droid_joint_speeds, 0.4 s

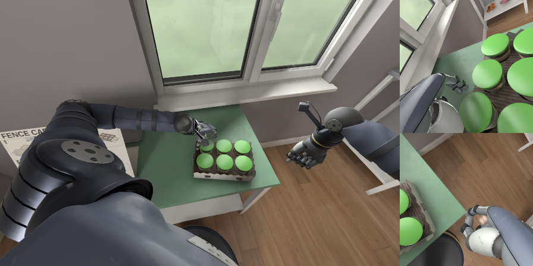R joints 78 27 -86 89 82 -88 92, 501 -61 937, -55 32 -77, 66 -39 -64, 0, tips 33 78 95, 29 109 121, 5 40 64, -10 37 59, -22 38 54. L joints 35 67 -63 119 32 -50 50, 465 262 846, 0 0 -100, -97 23 0, 86, tips 15 4 124, 24 -97 125, 7 -97 125, -10 -41 66, -21 -39 59. Torso joints 733. Head 36 52. Camera 112 44 1437, 50 36 -78, 58 -81 0

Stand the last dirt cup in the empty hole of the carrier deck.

[0.00, 0.00, 0.00, 0.01, 0.00, 0.00, 0.01, 1.00, 0.000, 0.000, 0.000, 0.000, 0.000, 0.000, 0.000, 0.000, 0.000, 0.000, 0.000, 0.000, 0.000, 0.000, 0.000, 0.03, 0.50, 0.11, 0.30, 0.34, 0.11, -0.09, 0.00, 0.000, 0.008, -0.003, 0.000, -0.009, 0.000, 0.000, -0.007, 0.000, 0.000, 0.000, 0.000, 0.000, 0.000, 0.000, 0.000, 0.00, 0.00]
